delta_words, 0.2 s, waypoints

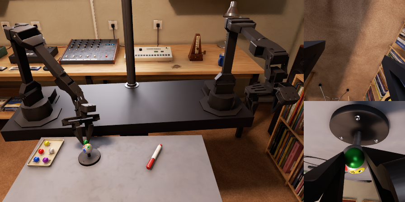R -277 617 648, 23 72 -65, 75 30 60, 21. L 392 449 616, 6 100 0, 99 -6 8, 66. Camera 682, 0 54 84, 100 1 0

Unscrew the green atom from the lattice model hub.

R right 0 tipnear 6 ccw 18 tipleft 16 close 10 L right 0
